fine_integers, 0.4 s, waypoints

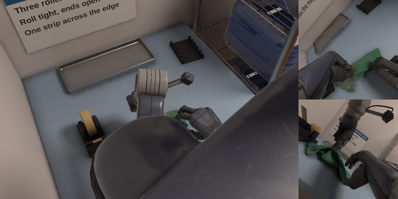R 358 -29 893, 66 16 -74, 72 17 67, 32, tips 15 23 125, 24 70 125, 6 70 125, -10 40 66, -22 39 60. L 410 58 921, -21 2 -98, -97 10 22, 0, tips 15 -40 126, 24 -49 125, 2 -48 125, -10 -41 56, -22 -41 51. Base. Camera -54 265 1643, 57 -25 -78, -44 -90 -3
35820,-2910,89305,15921,20195,7830,3218,1500,2307,12457,2389,7026,12529,624,7025,12519,-990,3995,6627,-2170,3907,5987,40994,5842,92122,20021,-22154,-2407,0,1470,-3966,12584,2437,-4868,12522,212,-4750,12523,-1016,-4144,5643,-2160,-4122,5104,0,0,0

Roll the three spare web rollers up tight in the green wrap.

35846,-2915,89288,15920,20196,7831,3231,1527,2235,12457,2386,7031,12527,621,7029,12516,-991,3996,6630,-2154,3908,5998,41375,5699,93535,19030,-21056,-4377,0,1722,-6275,11721,2090,-3936,12147,464,-3918,12040,-1053,-4231,5605,-2118,-4121,5087,-13,-11,0
